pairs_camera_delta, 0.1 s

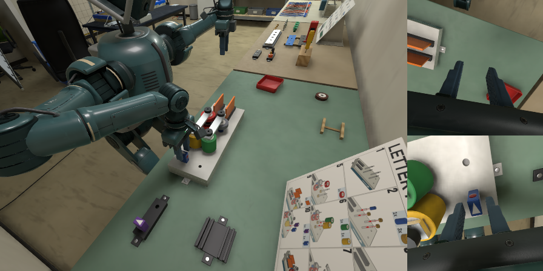R -67 55 601, 4 72 70, -44 64 -63, 34. L 90 -377 805, 5 71 70, 36 -67 65, 37. Base. Camera 542, -5 -71 -70

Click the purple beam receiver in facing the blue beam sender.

R: position x=-8 y=-12 z=-33 | L: position x=+0 y=+0 z=+0 | base forward=+0 left=+0 turn_left=+0.0
